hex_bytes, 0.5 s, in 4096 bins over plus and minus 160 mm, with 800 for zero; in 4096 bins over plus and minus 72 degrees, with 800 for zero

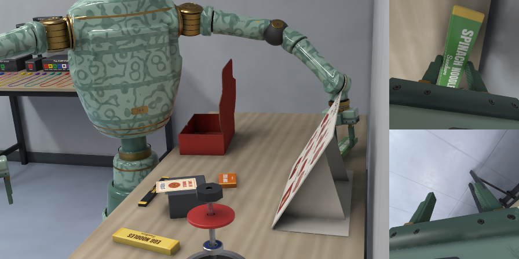R -586 591 1282, 1 100 -1, 92 -1 39, 77. L 464 635 1678, 11 99 -7, 84 -13 -52, 46. Base. Camera 686, -2 31 95, 100 7 0

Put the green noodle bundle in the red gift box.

8008008008008008004DE7F87F57F18008008009EC801800805
